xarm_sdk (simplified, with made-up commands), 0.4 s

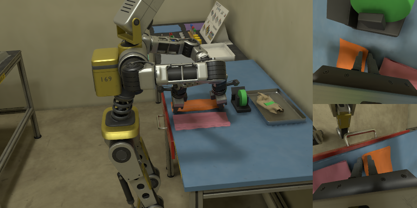R 229 93 904, -10 47 -88, 1 88 47, 16. L 458 92 904, 17 46 -87, 0 -88 -47, 16. Base. Camera 67 -1479 1713, 4 90 -44, 100 -7 -6
right.set_servo_cartesian([228.6, 92.6, 903.7, 151.9, -5.4, -177.6])
right.set_gripper_position(126)
left.set_servo_cartesian([457.6, 91.5, 903.8, -151.7, -8.8, -4.9])
left.set_gripper_position(120)
base.move(0.0, 0.0, 0.0)

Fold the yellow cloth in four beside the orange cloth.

right.set_servo_cartesian([228.5, 70.5, 921.0, 154.2, -5.6, -176.8])
right.set_gripper_position(195)
left.set_servo_cartesian([457.3, 72.6, 921.9, -154.2, -8.2, -3.5])
left.set_gripper_position(190)
